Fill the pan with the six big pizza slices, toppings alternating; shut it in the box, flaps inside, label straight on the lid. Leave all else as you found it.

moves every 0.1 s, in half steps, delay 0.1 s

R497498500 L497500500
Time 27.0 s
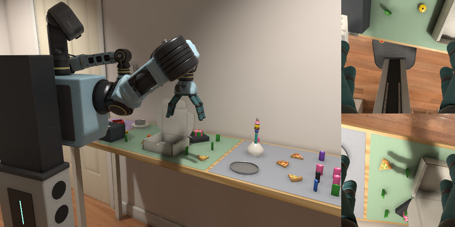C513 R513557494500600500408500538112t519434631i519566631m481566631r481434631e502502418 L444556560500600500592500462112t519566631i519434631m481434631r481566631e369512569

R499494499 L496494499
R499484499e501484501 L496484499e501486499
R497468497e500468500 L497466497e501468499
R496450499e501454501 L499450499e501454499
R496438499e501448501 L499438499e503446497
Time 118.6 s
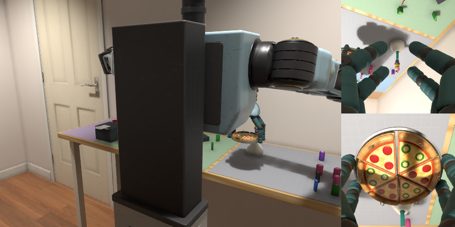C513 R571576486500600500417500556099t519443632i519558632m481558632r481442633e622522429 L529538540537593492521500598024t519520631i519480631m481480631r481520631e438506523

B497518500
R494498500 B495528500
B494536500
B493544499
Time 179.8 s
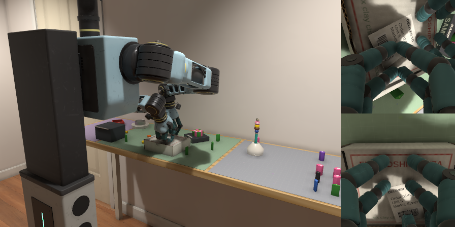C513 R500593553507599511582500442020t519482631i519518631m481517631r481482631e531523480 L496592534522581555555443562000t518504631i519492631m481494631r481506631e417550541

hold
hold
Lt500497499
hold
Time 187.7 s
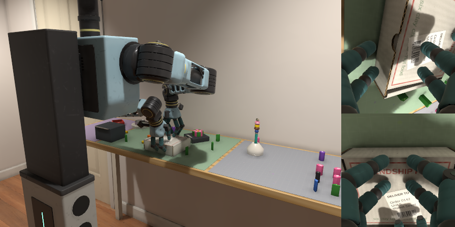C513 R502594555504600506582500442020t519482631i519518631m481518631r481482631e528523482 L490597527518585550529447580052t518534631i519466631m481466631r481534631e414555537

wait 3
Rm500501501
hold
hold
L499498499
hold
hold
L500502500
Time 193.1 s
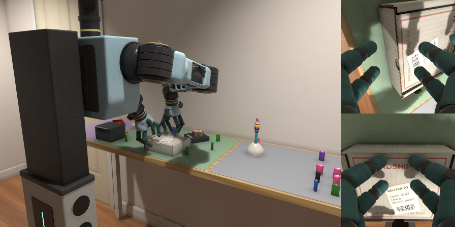C513 R501590554503600506583501444026t519479631i519520631m481524632r481478631e529522482 L476591530531585542556448564048t518532631i519467631m481468631r481530631e397550548

R477490455501482499500 L427456518494514500500t500495500i500507499m500508499r500493499
R476494451500478500500t500497500i500504500m500502500r500497500 L431458516496512499500t500501500i500500501m500500501r500501500
R476496448500478500500 L449468512496508499500t500500501m500499500r500502500
R476496448500478500500t500497500i500503500m500503500r500497500 Li500499500
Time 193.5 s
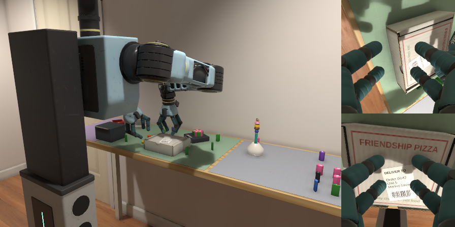C513 R497589546503600508589501454033t519476631i519525631m481524631r481475631e535521477 L464583533535586536561449561040t518528631i519472631m481473631r481526630e379542553

R477498449500478500500
R480502455500480500500t500498500
R486510466500486500500 L500500497
R490518479
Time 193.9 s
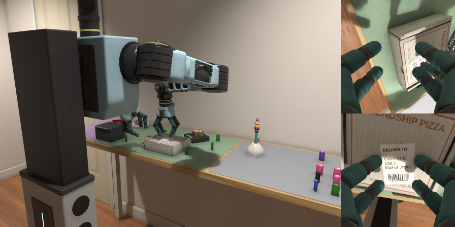C513 R494589539503600508593501464037t519473631i519527631m481527631r481473631e537521475 L462583533535587535561450561039t518528632i519472631m481472631r481527631e378541553

R494516489499496501500
hold
hold
R499500499500500500500
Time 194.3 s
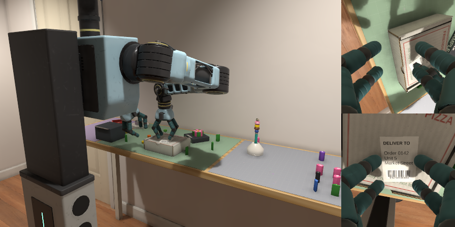C513 R493591538502600508594501466038t519473631i519527631m481527631r481473631e538522474 L462583533535587535561450561039t518528632i519472631m481472631r481528631e378541553

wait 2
R503506497
R503514497
R503518497
R503518497
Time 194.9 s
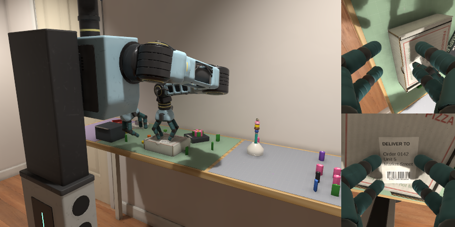C513 R493592538502600508594501466038t519473631i519527631m481527631r481473631e538522474 L462583533535587535561450561039t518528632i519472631m481472631r481528631e378541553

R501516499
R500512497
hold
R499508499
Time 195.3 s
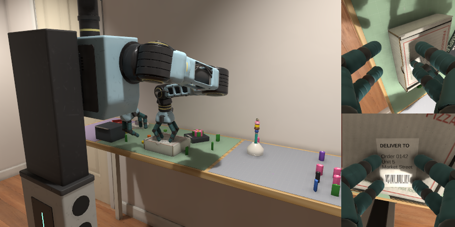C513 R493594538502600508594501466038t519473631i519527631m481527630r481473631e537523474 L462583533535587535561450561039t518528632i519472631m481472631r481528631e378541553

Rt500503500i500497500m500497501r500503500
Rt500506499i500492499m500493500r500508499
R500508497t500513496i500481494m500481495r500519494
Rt500519493i500471488m500470489r500529488
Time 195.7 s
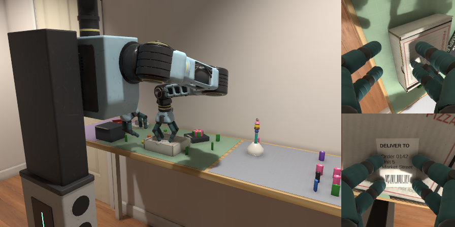C513 R493594538502600507594500466029t519477631i519522630m481526630r481476631e537523474 L462583533535587535561450561039t518528632i519472631m481472631r481528631e378541553

Rt500511496i500482493m500478493r500522492
Rt500493503i500511504m500508504r500491504
Rt500489505i500518508
Rt500491504m500515506
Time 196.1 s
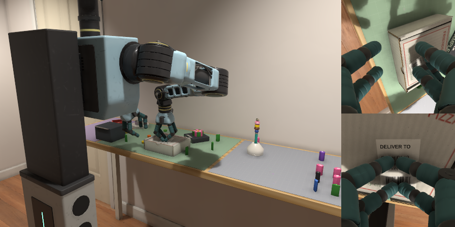C513 R493595538502600508594501466008t519485628i519510627m481509626r481491627e537524474 L462583533535587535561450561039t518528632i519472631m481472631r481528631e378541553

Rt500495502m500514505r500488504
Rt500501500i500498500m500502502r500499501
Rt500510497i500487496m500490498r500511497
Rt500517494i500477490m500481492r500522491
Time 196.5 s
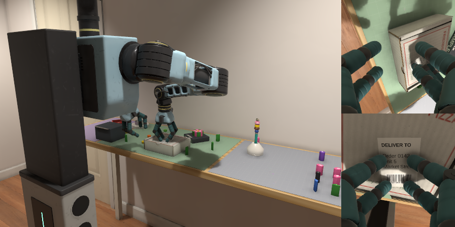C513 R493595538502600508594501466022t519480631i519517630m481514629r481483630e537523474 L462583533535587535561450561039t518528632i519472631m481472631r481528631e378541553

Rt500516493i500477489m500479490r500523489
Rt500510496i500485493m500484493r500516493
Rt500507498i500490496
Rt500502500i500498500m500494499r500506499
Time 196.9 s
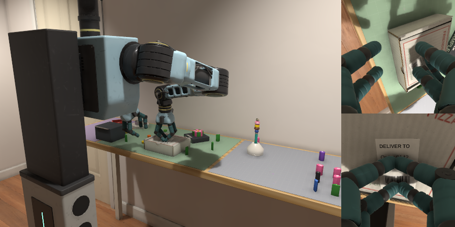C513 R493595538502600508594501466000t519491627i519503625m481506626r481495626e537524474 L462583533535587535561450561039t518528632i519472631m481472631r481528631e378541553

Rt500493504i500510505m500508504r500492504
Ri500512505m500510504r500490504
Rr500490504
Rm500510504r500490503
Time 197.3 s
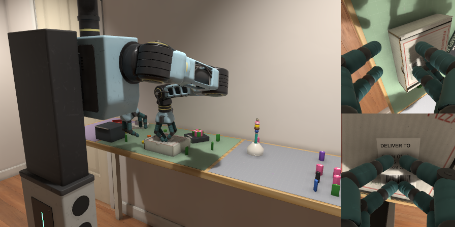C513 R493595538502600508594501466008t519487630i519511630m481508628r481492628e537523474 L462583533535587535561450561039t518528632i519472631m481472631r481528631e378541553

Rm500509504r500491503
Ri500503501m500510504r500490504
Rt500499501i500503502m500511505
R501504499t500498501i500504502m500512505r500490504 Lt500502499i500498500m500498500r500503500
R501490499t500499500i500504501m500514504r500489504
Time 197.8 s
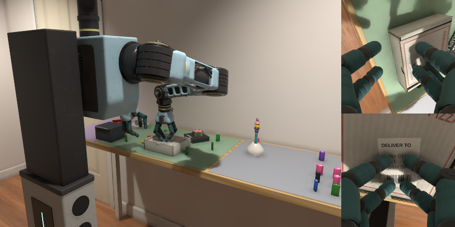C513 R493594538502600508594501466013t519485631i519514631m481510629r481488630e537523474 L462583533535587535561450561039t518528632i519472631m481472631r481528631e378541553

R504478501i500505501m500516504r500489503
R510472513501506499500i500502500m500514503r500491502 Lt500501500
R514472525500514500500t500499500m500503500r500500499 L504500496t500502500i500498500m500499500
R522480544500522500500m500495498r500504498 L525504491500490500500
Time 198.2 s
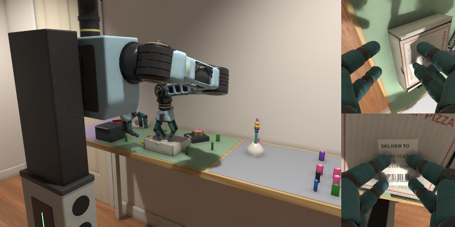C513 R494592538502600508594501465018t519484631i519518632m481523633r481478633e538522474 L462583533535587535561450561043t518530631i519471631m481470631r481530631e378541553

R529490559500528500500t500498500i500500499 L551510485499478501500t500502500i500497500m500498500r500502500
R533496569500530500500 L571514480497468503500
R534500570500532500500 L580514475497464503500t500502500m500498500r500503500
R527508555500526500500 L585514474497462503500
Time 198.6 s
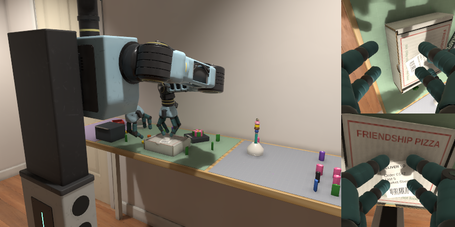C513 R498590547503600507588501453019t519482631i519518631m481519632r481481631e534521478 L469584532531587538555451567047t518532631i519469631m481469631r481531630e388545551

R517518534500518500500 L582514474497462503500t500502500i500498500m500498500
R509524517 L578516475496464501500
R503526506 L571518477497468500500
R499518501 L555528481497476500500
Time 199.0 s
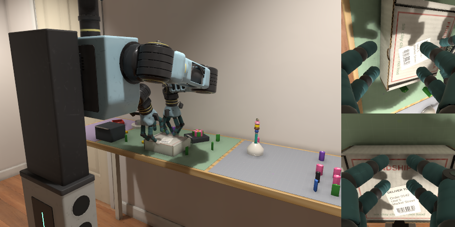C513 R502592555503600505582500442020t519482631i519518631m481519631r481482631e529522482 L482587528521589542541454579050t518534631i519467631m481467631r481533630e407551545

L537538488499484499500
L520546494
Rm500499500 L507548499
L500536500
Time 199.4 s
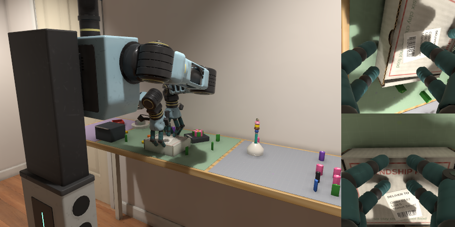C513 R502594555503600506582501442020t519482631i519518631m481519631r481482631e528523482 L490593526516589543531454583051t518534631i519467631m481467631r481533630e415553539

R499508499 L500520500500500500500
hold
L499502499
Rm500498501
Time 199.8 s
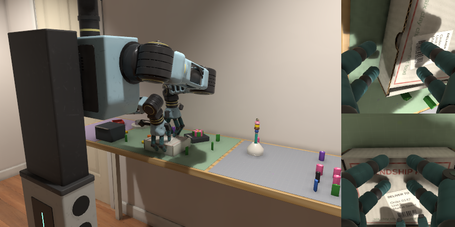C513 R502594555503600505582500442020t519482631i519518631m481519631r481482631e528523482 L490597526515589543531454583051t518534631i519467631m481467631r481533630e415554538

hold
L497502500
L497508500
L497514500
L494518497
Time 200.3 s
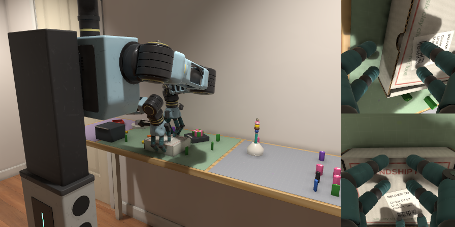C513 R502594555503600505582500442020t519482631i519518631m481518631r481482631e528523483 L490598526515589543531455583051t518534631i519467631m481467631r481533630e414554538

Rm500498500r500501500 L494520494
L491520492500502500500
L489520494499506501500r500499501
L487520499499512501500t500496500i500504500m500504500r500494500
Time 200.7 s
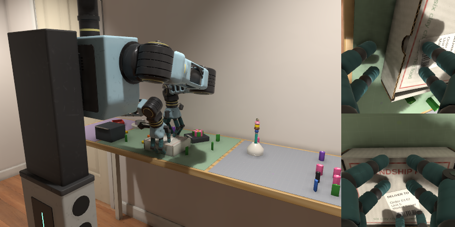C513 R502594555503600505582500442020t519482631i519518631m481518631r481482631e528523483 L489600525516589543531454583054t518537631i519467631m481467631r481537630e414554538

Rm500498501 L483518503497516503500t500489500i500512499m500512499r500485499
L479516507496520501500t500481497i500522495m500522495r500472495
L476516510494522503500t500474495i500529490m500529490r500462490
L475518512493524504500t501478496i500517494m500517494r500468493
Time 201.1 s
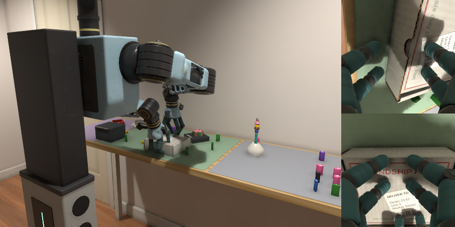C513 R502594555503600505582500442020t519482631i519518631m481517631r481482631e527523483 L488600525521587543539451578039t518536630i519481628m481481629r481536630e409553541

L472520509493524504500t501486498i500500501m500500501r500479496
L473522510493524507500t501491500i500491505m500491505r500484499
L476524510493518507500t501497501i500484505m500484505r500493500
Lt501499501i500486503m500485503r500495500
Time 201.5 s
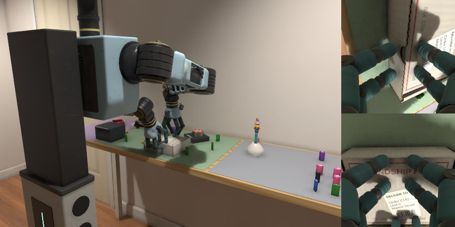C513 R502594555503600505582500442020t519482631i519518631m481517631r481482631e527523483 L486599526527587541548451573025t518530629i519488627m481489627r481530630e405552544

R497508503m500500501 Lt501500501i500488502m500488502r500496500
Rm500501501 Lt501499501i500491502m500491502r500497500
Lt501499501i500493501m500494501r500497500
Rm500502501 L492520511t501499501m500495501
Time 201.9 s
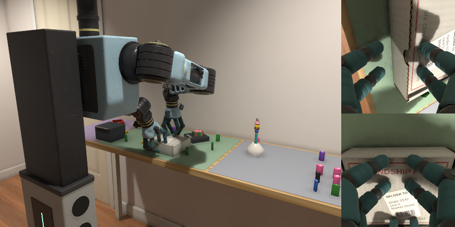C513 R502594554504600506582500442020t519482631i519518631m481516631r481482631e527523483 L484600526529587539552451570043t518533630i519474630m481474630r481534630e403551545

L492520511493498504500i500496500r500497500
Lm500497500
Rr500499500 Lr500497501
Rm500502501 L496516510t501494500i500503500m500502499r500493500
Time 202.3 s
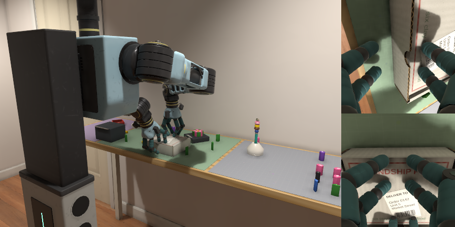C513 R502594555504600506582500442020t519482631i519518631m481517631r481483631e527523483 L484600526529587539552452570050t518535631i519469631m481469631r481535630e403551545

L496504510t501489499i500511499m500511498r500485499
L496490510t501480496i500523494m500523494r500472494
Rm500502501 L497476509496496504500t500473493i500532488m500532488r500462488
Rm500502501 L500468503497494503500t500474492i500531486m500531486r500462485
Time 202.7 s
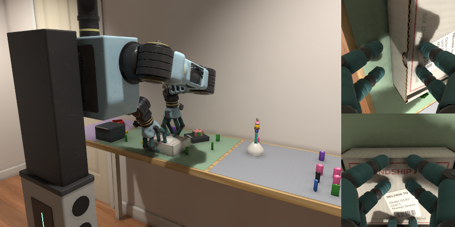C513 R502594555503600505582500442020t519482631i519518631m481518631r481482631e527523483 L484599527528588538552453571025t519524629i519483628m481483628r481525630e403551546

L510466501500488500500t500488497i500513495m500513495r500478492
L518466501504480499500t500513506i500478509m500480509r500517507
L525470503508474497500r500517506
R499508499503500500500 L530472504510470496500t500508504i500484507m500486506r500512505
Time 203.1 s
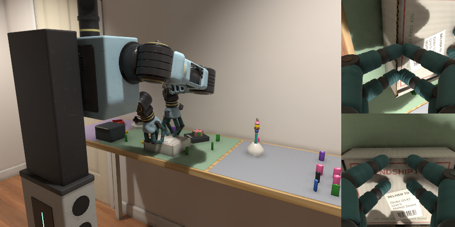C513 R502594555503600505582500442020t519482631i519518631m481519631r481482631e527523483 L485594528526588540548453574000t519512627i519496624m481494625r481509626e406550545

L528476505510470496500
Rr500499501 L527478507508472494500t500497501i500502501m500501501r500498501
Rm500500501 L523486508507478496500t500495499i500509498m500509498r500492498
L517496511506486497500t500496500i500504500m500504500r500496500
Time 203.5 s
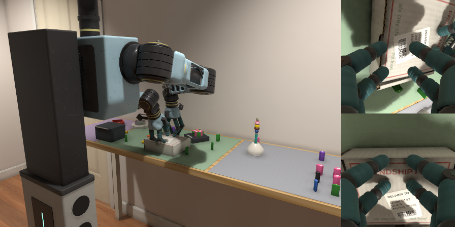C513 R502594555504600505582500442020t519482631i519518631m481519631r481482631e528523483 L490589529520585549533447578023t518519631i519481631m481481631r481520631e415550541

L511504514504492499500t500495498i500507498m500507498r500493498
L507512516t500489496i500515494m500515494r500484494
L504516510t500498499i500504499m500504499r500496499
L500522506t500495499i500509497m500509497r500491497
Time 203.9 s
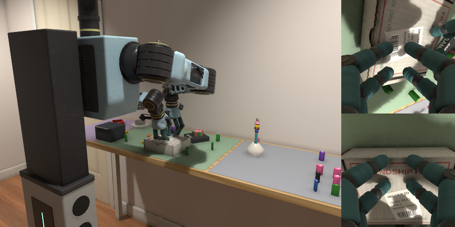C513 R502594555503600505582500442020t519482631i519518631m481518631r481482631e528523483 L492590531518584551529445579007t518513629i519489629m481489629r481511629e416550541

L499522501t500506503i500491504m500491504r500509504
L500522500
Lr500508503
Rm500499501 L499508499
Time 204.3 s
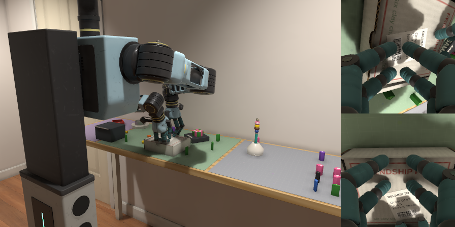C513 R502594555503600505582500442020t519482631i519518631m481518631r481482631e528523482 L492593532518584552529445579009t518514630i519489630m481488630r481512630e416551540

Li500496501m500496501
Lm500495501
Li500494501m500494502
Lm500493502
Rr500499500 L499504501i500493502m500492502
L500506503i500492502m500491502
L501506504i500492503m500491503
L500506506i500492503m500490503
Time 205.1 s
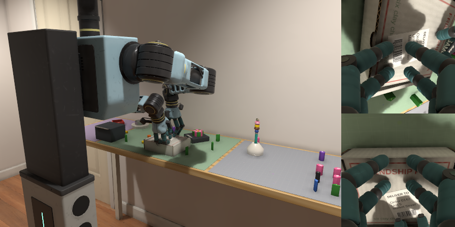C513 R502594555504600505582500442020t519482631i519518631m481518631r481482631e528523483 L492594532518584552528445579013t518516631i519487630m481487630r481516631e416551540

L501508507i500491503m500490503
L501508510m500489503
L503508511i500491503
L504510513m500489503
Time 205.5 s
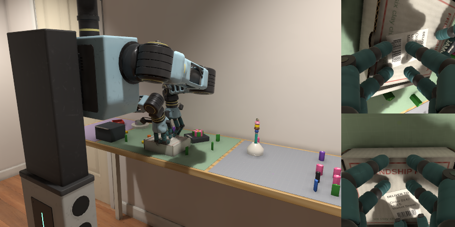C513 R502594555504600506582500442020t519482631i519518631m481518631r481482631e527523483 L492593532518584552528445579014t518516631i519485630m481486630r481516631e416551540

hold
L503512511i500492503m500490504
L501512510
hold
